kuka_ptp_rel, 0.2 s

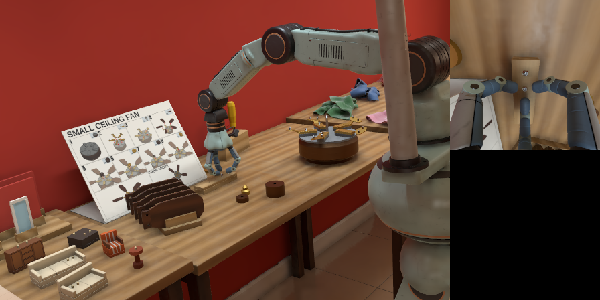R joints -1 71 49 0 55 -151, 662 6 33, -1 0 -100, -88 48 1, 26, tips 0 -21 132, 18 10 133, -18 10 133. Torso joints 314. Base. Camera -546 1193 617, 68 -68 -29, -73 -68 -11

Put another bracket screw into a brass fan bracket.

PTP_REL {A1 0.02, A2 0.45, A3 -0.28, A4 0.01, A5 -0.18, A6 -0.02}
GRIP(25.6)
